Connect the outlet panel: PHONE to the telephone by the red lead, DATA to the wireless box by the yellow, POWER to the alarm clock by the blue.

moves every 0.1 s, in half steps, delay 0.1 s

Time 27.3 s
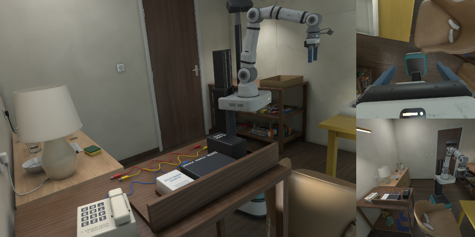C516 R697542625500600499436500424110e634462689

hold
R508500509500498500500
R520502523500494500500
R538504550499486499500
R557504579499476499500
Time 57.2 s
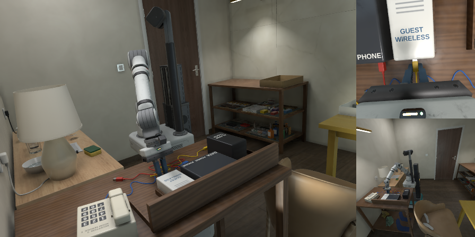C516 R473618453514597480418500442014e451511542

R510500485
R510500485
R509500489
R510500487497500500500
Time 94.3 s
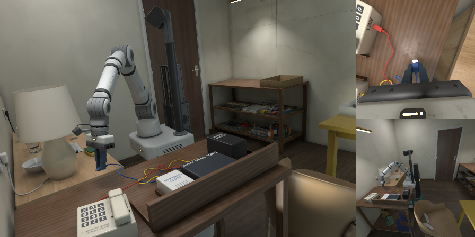C516 R415602462488598482417500555016e432502553

R568478604490458504500
R574482601490456504500
R579484599489456503500
R585488596490456501500
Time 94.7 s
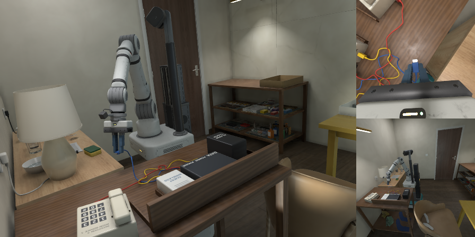C516 R429598483491595471404500528016e438490576

R589492592492458500500
R595496586494458500500
R599500585496458499500
R604504581500458497500
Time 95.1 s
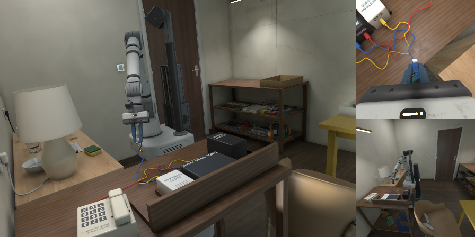C516 R447596502500593463400499498016e441485596

R606508578503458497500
R612512572506458500500
R615514569510460502500
R615518564511462503500
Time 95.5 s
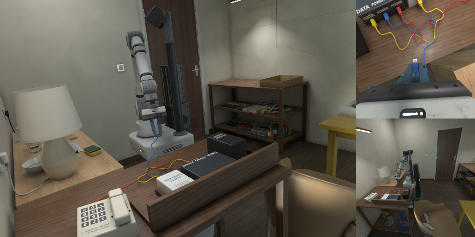C516 R468597518511593465405500469016e441484607

R617524557514464503500
R618530552517470506500
R620534545518480510500
R620540531515488510500
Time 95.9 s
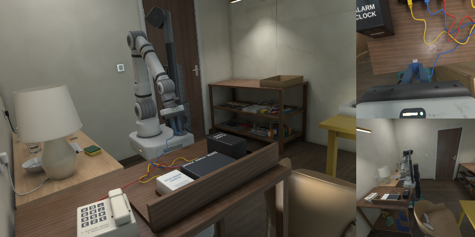C516 R491602530515596476416500446016e445485602

R619548516514494509500
R608554496511500506500
R591556476
R567546466
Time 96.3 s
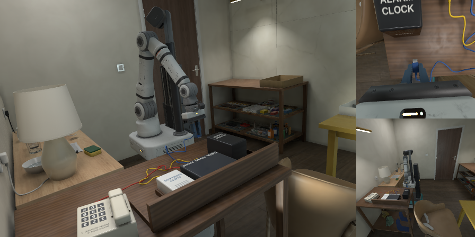C516 R514611534509599486419499442016e461489588

R541530468
R520516478
hold
hold
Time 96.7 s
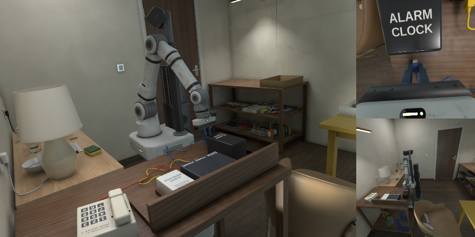C516 R524618528509599487418500442016e471494580

hold
R504498493501498501500
R507496485
R509496480
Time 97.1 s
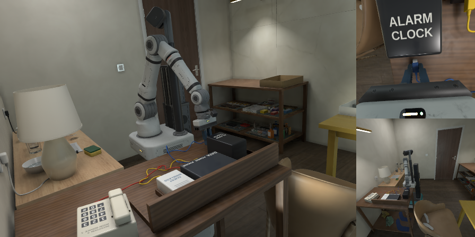C516 R524618527509599487419500442016e472494579

R509498483
R510500487
R509502489501500501500
R507506490507498504500
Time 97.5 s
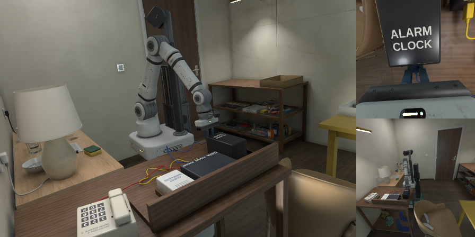C516 R526618524509599488419500442016e473496577

R507512490513498507500
R510516487510500507500
R513520485
R514518483
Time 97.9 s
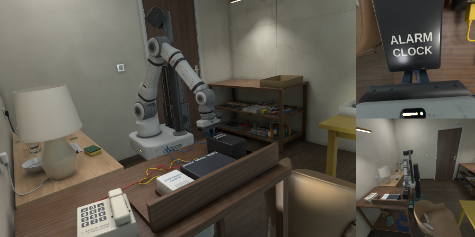C516 R527618523504600494419500441016e475497574

R514516480
hold
hold
hold
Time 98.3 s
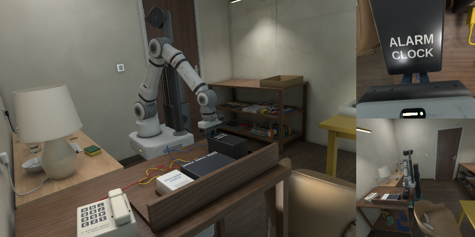C516 R528619521504600494419500441016e477499572

hold
R503504497497500497500
R501500499496500496500
hold
hold
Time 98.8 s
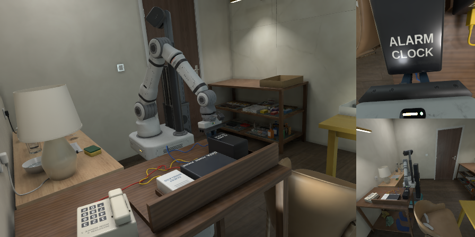C516 R528619521505600493419500441016e476499573

R500500500499500499540
R501500501499500499540
R501500501499500499540
R500500500499500499540
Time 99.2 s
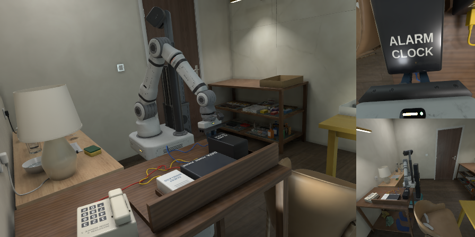C516 R528619521505600492419500441021e476498573

R500498500500500500540
R500498500500500500540
R500500500500500500540
R500500500500500500540
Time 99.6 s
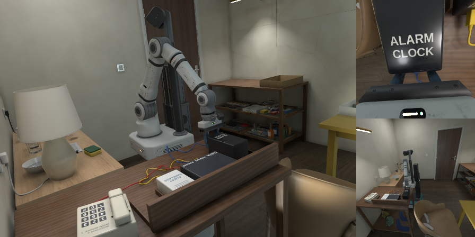C516 R528619521506600492419500441057e476498573

R500500500500500500540
R500500500500500500533
hold
hold
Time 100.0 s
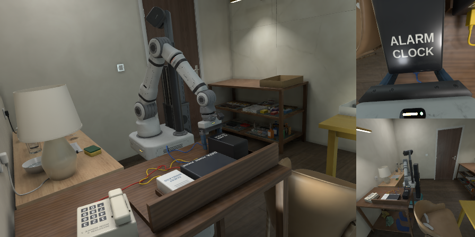C516 R528619521506600492419500441093e476498573

hold
hold
R500498500
R500488500501500501500
R500472500
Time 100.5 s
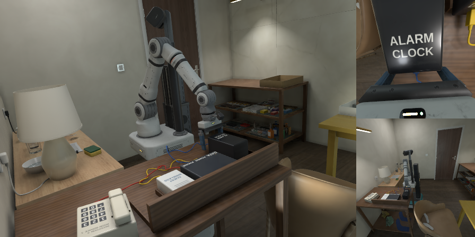C516 R528618521505600492419500441104e476498573

R500450500501500501500
R500432500501498501500
R500424500499486504500
R499426499494472508500
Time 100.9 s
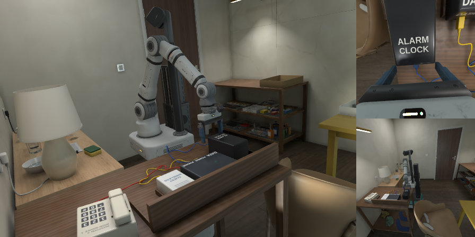C516 R528607521504600493420499440104e473496577

R500442497489456514500
R501458496486446517500
R503476497483440517500
R503484494480440514500
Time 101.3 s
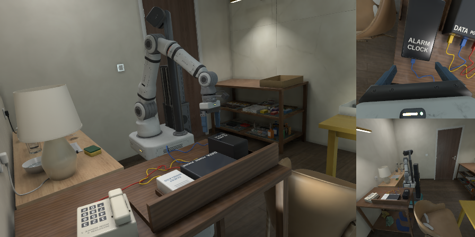C516 R528597521498599485443487419104e470493582

R503490494480444511500
R503494497487466507500
R501498499494486503500
hold
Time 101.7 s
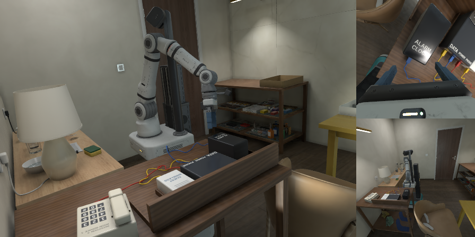C516 R529595520498596473473474407104e469491585

hold
R500500500
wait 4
R499500499 B500500501
R497500497500502500500 B500500503
R493500496 B500500508
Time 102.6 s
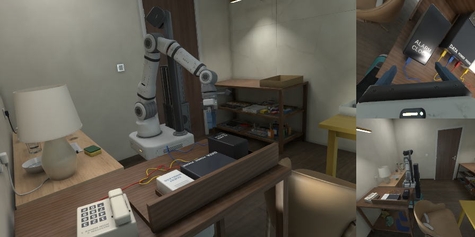C516 R529595520498596473473474407104e469491585

R493500496500502500500 B500500513
R493500496500502500500 B500500520
R494500494 B500500525
R490500493500502500500 B501499529
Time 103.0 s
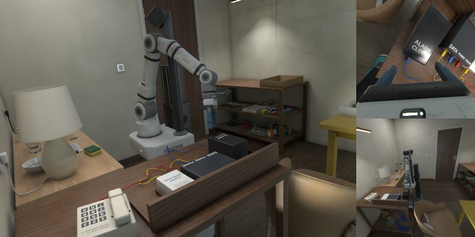C516 R529595520498596473473474407104e469491585

R485500490500504500500 B501499532
R480500486500506500500 B501499533
R478500483500508500500 B500498534
R476500481500508500500 B500498533
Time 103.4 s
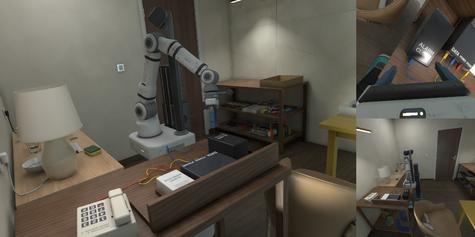C516 R532595522499596473476474407104e470491585

R473500481500508500500 B500498532
R473500481500508500500 B500497531
R475500483500506500500 B500497529
R478500483500506500500 B500497524
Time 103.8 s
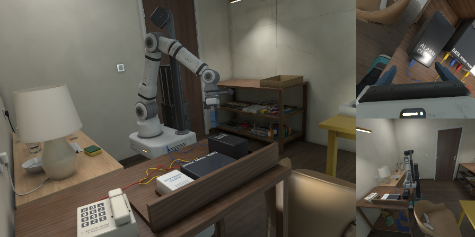C516 R533595522499596473476474407104e470491585

R480500486499506501500 B501496520
R482500487499506501500
R483500488500504500500
R485500490500504500500
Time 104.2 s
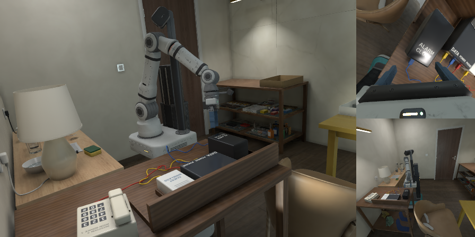C516 R532595521498596473475473407104e470491585

R487500490
R490500493500502500500
R493498496500502500500
R496498499
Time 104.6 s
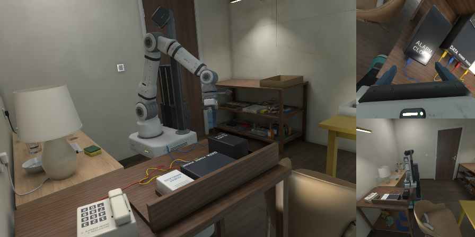C516 R530595520498596473474473407104e469490584

R497500497
hold
R499500499
hold
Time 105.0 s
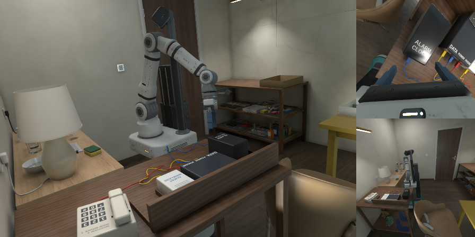C516 R529595520498596473473473407104e469490584

R500500500499498501500 B500500500
R503500500496488501500
R507502499491478503500
R507502499487466504500
R509504497483458503500
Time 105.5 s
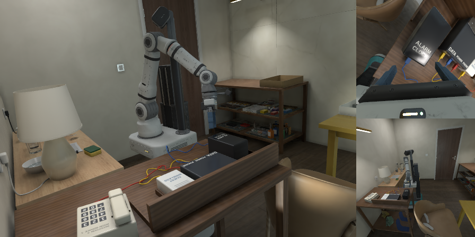C516 R530595519499595470481470406104e469490585

R507506496480452503500
R509508497480452503500
R510510499480452500500
R509510497480454497500
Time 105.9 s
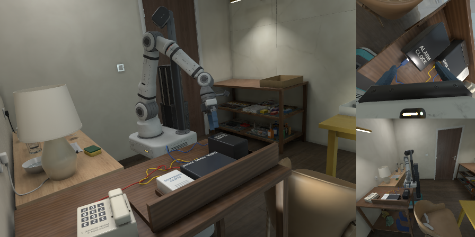C516 R531596519508591459511458410104e467489587

R506512497482454496500
R509518497482456496500
R507522499483462494500
R506526500487468493500
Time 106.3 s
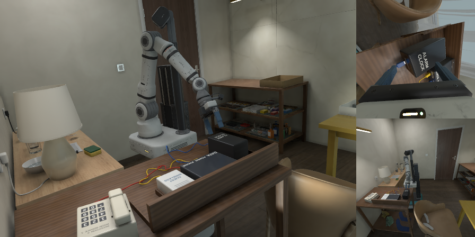C516 R533599518524584452538446425104e464488589

R504526501493478496500
R503524503499490499500
R501516501
R500506500
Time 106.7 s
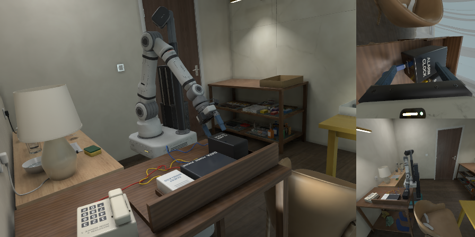C516 R534604519535581452547441435104e466489586

hold
hold
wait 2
R499498499
hold
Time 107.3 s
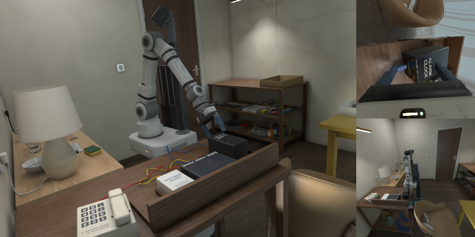C516 R534605519535581452547441435104e466489586

hold
hold
R500512497
R500522497
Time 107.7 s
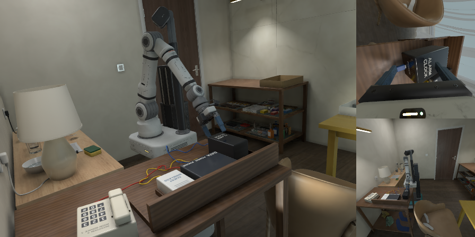C516 R534605518535581452547441435104e466489586

R501528499
R501524501
R499520501501498501500
R499516501503498503500
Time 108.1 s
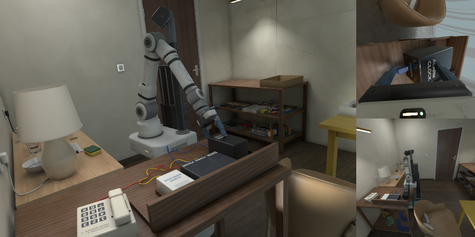C516 R535610518535581452547441435104e469491583

R499518501504500504500
R499524501
hold
hold
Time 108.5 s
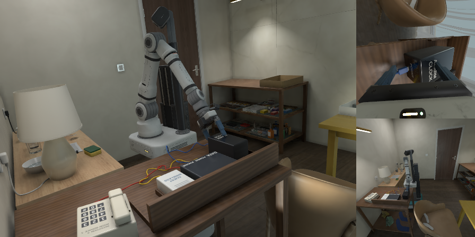C516 R534610518535580452547441435105e470491583

hold
R500526494503500503486
R504528490500498500500
R506528492500498500500
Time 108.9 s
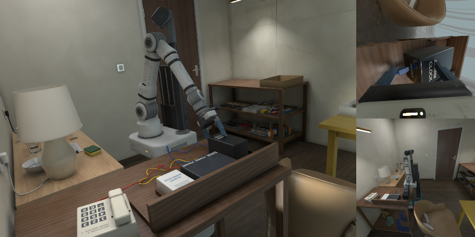C516 R535610518535579450546439436103e470491583

hold
hold
hold
hold
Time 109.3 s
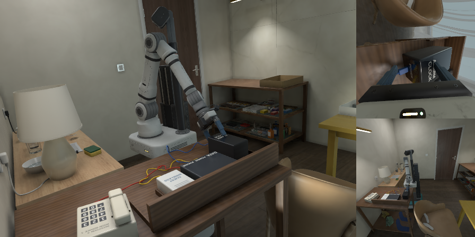C516 R535610517537578449546437437098e471491582

hold
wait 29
R501516499503500503510
R501500501500500500509
R500484503500498500500
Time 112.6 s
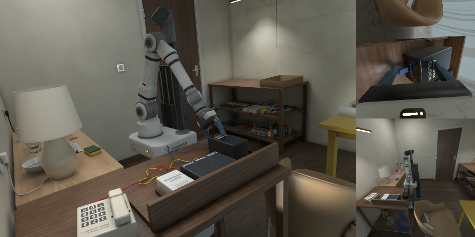C516 R535610518536577448545437437097e470491583

R500464503
R497452506501500501500
R499452504503500503500
R499452504
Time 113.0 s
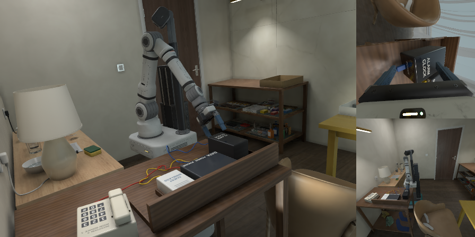C516 R535603518536578449546437437107e466489587

R496454504504500504500
R494456506506500506500
R496462507510500507500
R493466510513500507500
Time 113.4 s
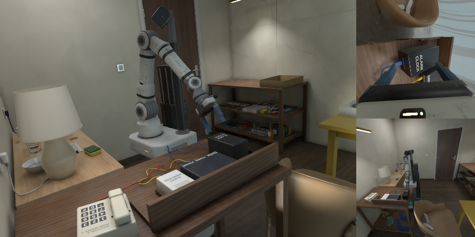C516 R534594519534580451548441435107e460487592

R494466511513500507500
R490456513513500510500
R484440518515500513500
R484438521517498512500
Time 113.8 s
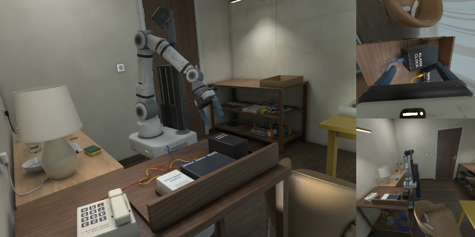C516 R532585522528586459551450430107e455486595

R488454517513498507500
R494476508
hold
hold
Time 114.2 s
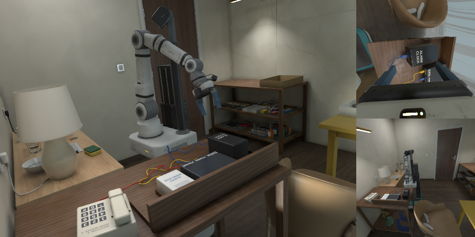C516 R530577525525590465554457427107e451485598

hold
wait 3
R500502500
hold
hold
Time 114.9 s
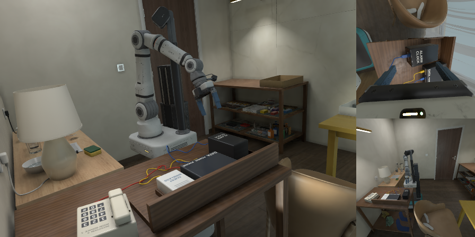C516 R530577525525590465554457427107e451485598

hold
hold
hold
hold
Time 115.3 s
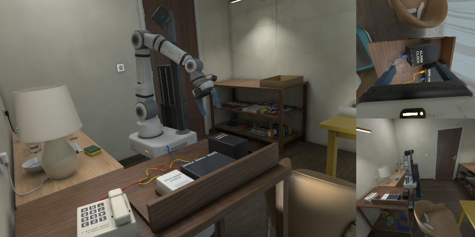C516 R530577525525590465554457427107e451485598

hold
hold
hold
hold
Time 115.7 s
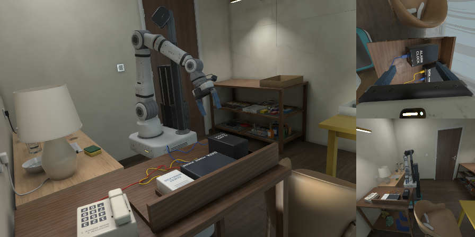C516 R530577525525590465554457427107e451485598

done
